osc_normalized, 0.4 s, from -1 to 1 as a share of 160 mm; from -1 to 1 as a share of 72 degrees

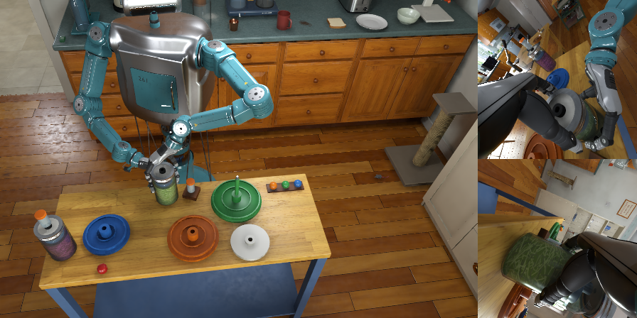R 419 146 80, 64 67 -38, -72 70 1, 89, tips 15 -6 125, 21 97 126, 5 98 126. L 422 148 172, -1 1 -100, -78 63 1, 96, tips 16 13 123, 21 -106 124, 4 -106 126. Base. Camera 1230 649 1272, -65 -16 -75, -27 96 3

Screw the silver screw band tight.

[0.000, 0.000, 0.000, 0.000, 0.000, 0.000, -0.54, 0.000, 0.000, 0.000, 0.000, 0.000, 0.000, 0.000, 0.000, 0.000, 0.001, 0.004, -0.002, 0.003, -0.006, 0.594, -1.00, 0.000, 0.000, 0.000, 0.000, 0.000, 0.000, 0.000, 0.000, 0.000, 0.000, 0.000, 0.000]
